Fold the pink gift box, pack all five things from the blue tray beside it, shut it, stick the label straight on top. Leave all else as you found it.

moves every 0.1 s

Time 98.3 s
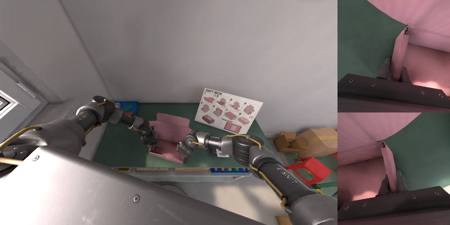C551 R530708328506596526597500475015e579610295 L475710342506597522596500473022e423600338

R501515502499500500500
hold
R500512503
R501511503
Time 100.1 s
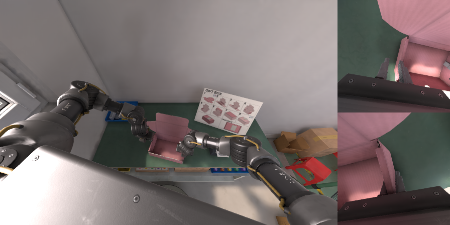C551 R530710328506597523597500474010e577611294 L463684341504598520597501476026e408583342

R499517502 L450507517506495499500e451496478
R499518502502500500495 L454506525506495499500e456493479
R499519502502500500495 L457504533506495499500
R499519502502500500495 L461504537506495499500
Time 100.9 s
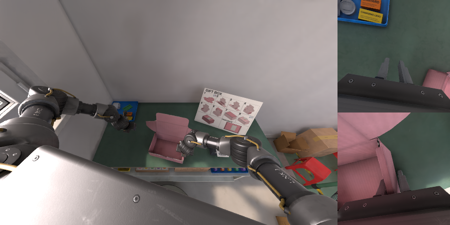C551 R530710328505597522597501475023e578611295 L431688366502593537600502491026e385579330

R501518503 L489514552506495499500e513508506
L489515552506495499500e515511506
R501516503 L490516551506495499500e518513507
R501514503503501497503 L490516550506495499500e520515507
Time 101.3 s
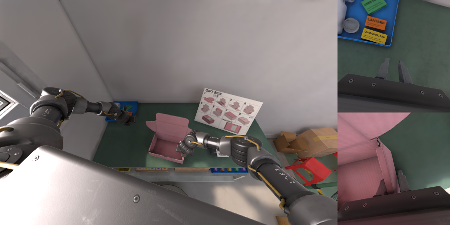C551 R530711328504597522597501475023e578611294 L427694386500589545600501498026e391584333

L492513543504497499500e520513507
L495509532
R501514503503501498495 L498506518
hold
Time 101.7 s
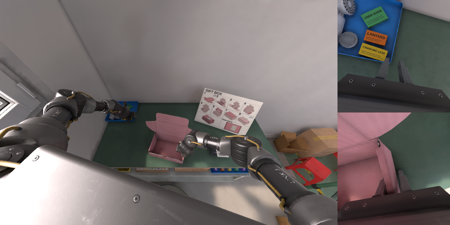C551 R530710328504597523597501475023e578611294 L424697399500588548600500500026e398588335

hold
L500502502
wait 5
L500504503
hold
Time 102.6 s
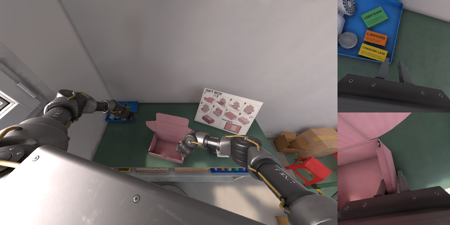C551 R530710328504597523597501475022e578611294 L424697399500588548600500500026e398588335

L500504503
L499503502
hold
L499502502
L499507505500500500491
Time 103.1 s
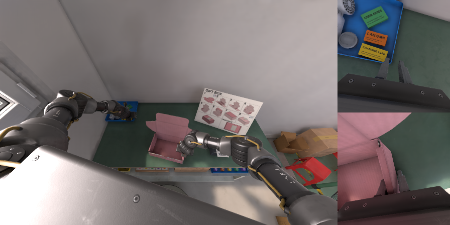C551 R530710328504597523597501475022e578611294 L424697399500588548600500500026e398588334

L499515509
L500523513
L500528516
L500527515
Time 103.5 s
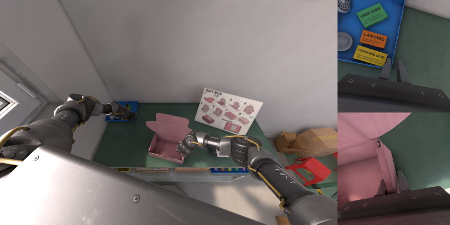C551 R530710328504597522597501475022e578611294 L423705403500587548600500500017e406595334

L500520510
L500511506
L500506504
L500503503
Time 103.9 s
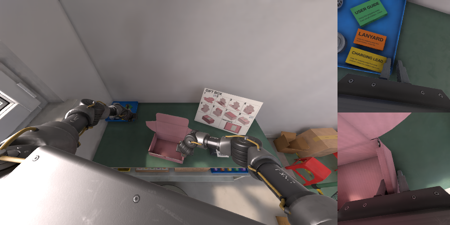C551 R530710328504597523597501475022e578611294 L423710406500587549600500500017e412601334

hold
L501502502500500500483
hold
hold
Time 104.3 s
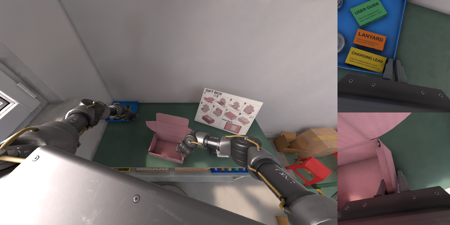C551 R530710328504597523597501475022e578611294 L423710406500587549600500500007e412601334

hold
L501503500
L502503496
L505503487
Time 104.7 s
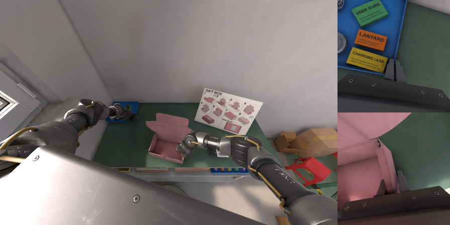C551 R530710328504597523597501475022e578611294 L424710405500587549600500500003e411601334

L509503476e484490499
L510503469
L511503467499502500500
L512503466498503500500
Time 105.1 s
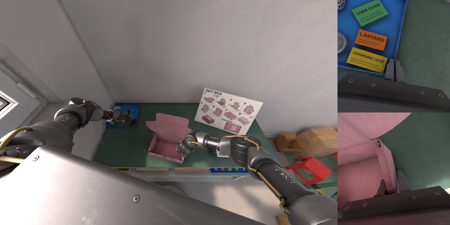C551 R530711328504597523597501475022e578611294 L428710391500587550600501499003e403597332

L513503466498504500500
L513503467498504500500
L514503467498504500500e491498496
L514503468498503500500e494498498
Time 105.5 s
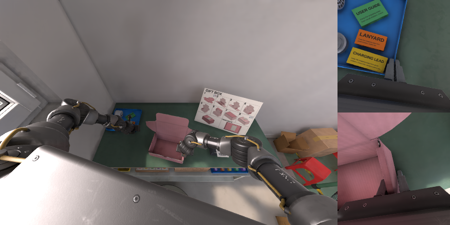C551 R530711328504597523597501475022e578611294 L434710376503587549600501493003e398597330

L515503468498503500500e495500497
L515503468499504500500e496502496
L516503468499504500500
L516503468499504500500
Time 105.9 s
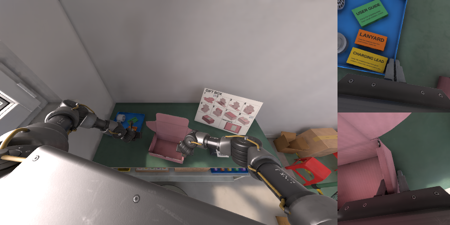C551 R530711328504597523597501475022e578611294 L440710362505587549599501488003e396597328

L517503469498504500500
L515503474
L511503482
L506503492498501500514
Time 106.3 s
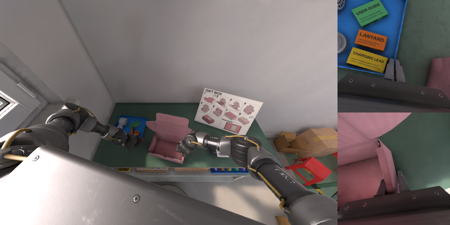C551 R530711328504597523597501475022e578611294 L445710353507587549599501485003e396600326

L502503498
hold
L500502502
L499495499e498495503
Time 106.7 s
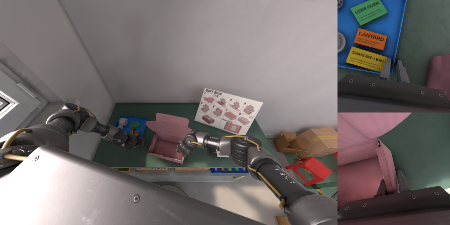C551 R530710328504597523597501475022e578611294 L446710352507588548599500485017e396600326

L498485494e491489502
L490475497497500500527e482479501
L479471507492500501500e477468502
L470471520488500502500e479462505
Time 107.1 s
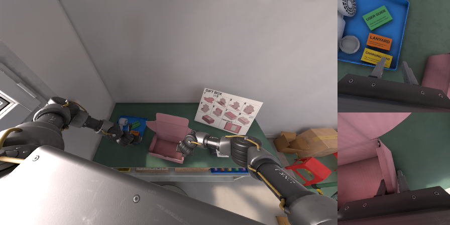C551 R530710328504597523597501475022e578611294 L440699352507590542599500484044e389592327

L466475530485500503500
L462481533485500503500
L458486534485500503500
L455491531485501503500
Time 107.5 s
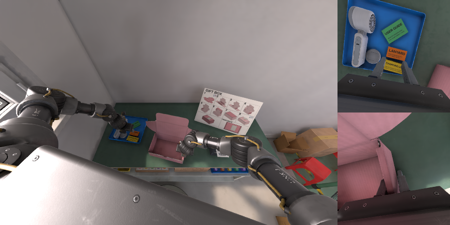C551 R530710328504597523597501475022e578611294 L424691363503597523599501484044e384579329

L453496530485501502500e505486509
L453501529485500502500
L455506529485500503500
L461510525488500503500
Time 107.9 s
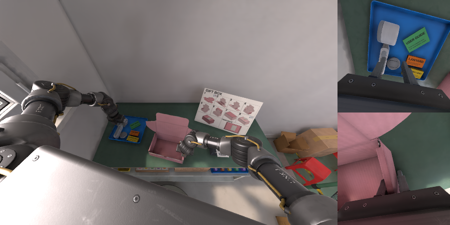C551 R530710328504597522597501475022e578611294 L406691374501600503599500483044e388576333

L471512521
L481511514
L492507508
hold
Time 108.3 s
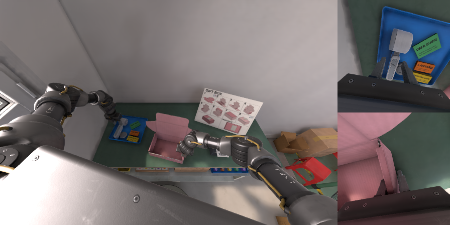C551 R530710328504597523597501475022e578611294 L399694378500600500599500483044e394580335

L501502503
hold
hold
hold
L502511502500501500500
